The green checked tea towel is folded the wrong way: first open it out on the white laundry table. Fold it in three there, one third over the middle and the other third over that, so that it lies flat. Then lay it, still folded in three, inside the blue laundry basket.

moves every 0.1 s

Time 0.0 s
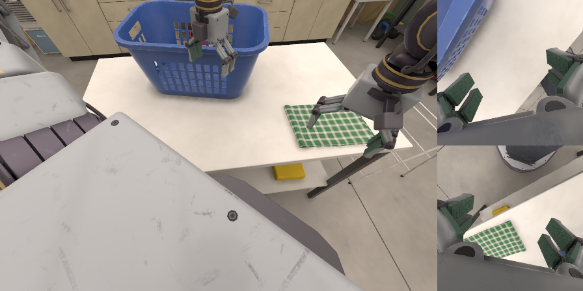C558 R567580307500600500420500560112e633541233 L493581372501600500580500440112e399516335

R500499498 L500498498
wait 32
R507501503502505500497 L499486498500503500496
R515503508503511500492 L499472498500506500489
R524506514505518500500 L497460500501510500500
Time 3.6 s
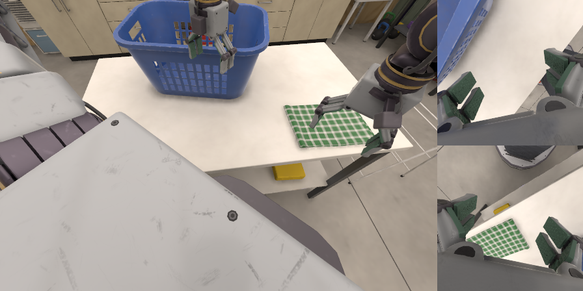C558 R570581309500600502424499565103e634542231 L492576372501600500578499437102e399515334

R530508518506523500494 L494457502502514500492
R534510520507526501500 L488466508503519500500
R535510521507526501494 L484481513503521501493
R535510522507526502500 L481494517503522501500
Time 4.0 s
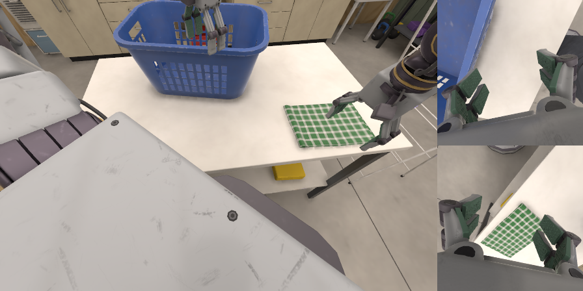C558 R583585318501599511451491587092e636545228 L488563376501600504560502420088e396516332

R536510522508527502494 L480499520504522501494
R535510521508527503500 L480503520505522502500
R535510521508526504495 L480503519505522502494
R535510521508526504500 L480502519505522502500
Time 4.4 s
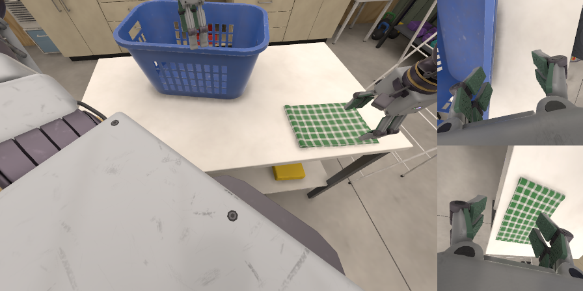C558 R597590327502598520488480597080e637548224 L480564384502600509531508405075e391525332

R535510521508526505494 L480503519505522503494
R533511521509525506500e501506497 L481503518505521503500
R533512522509525507495e500508498 L483503517504519503500e498508500
R532512522509525508500 L486501513504515502500e498512501
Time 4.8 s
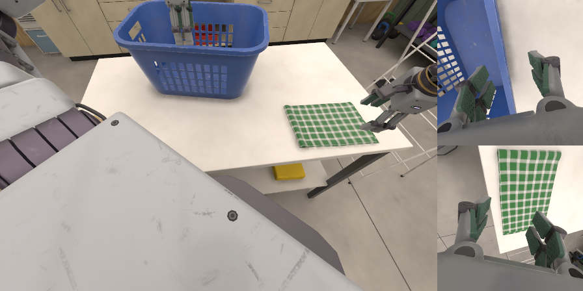C558 R612595337503595530526470592069e638551223 L471566393502599515501515401069e388533331

R531514521509525509495 L490500508503510502500e498511501
R531515521510525510500 L495500503502505501500
R530516521510524510496 L499499500501502501497
R528516522510523511500 L500498498500500500497
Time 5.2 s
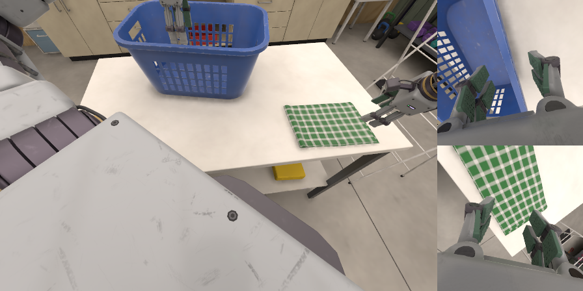C558 R625602347502591541561466572059e637557223 L469566395502598517491518402067e387537331

R526518522510522512495 L500498497500500500500
R525520521510522514500
R524520521510522515496
R524521521510521515500
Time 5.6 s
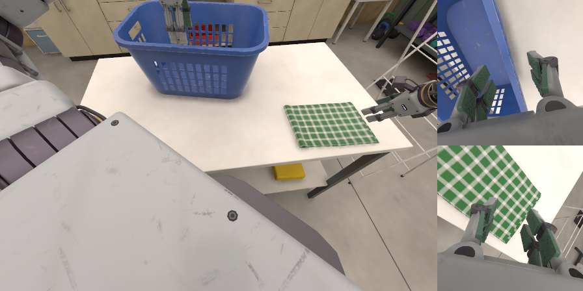C558 R636610357499585552586474544050e636564225 L469566395502598517491517402066e387537331

R523522522510520516496
R522521521510519516500
R520519519509518516500
R516515515507514513500
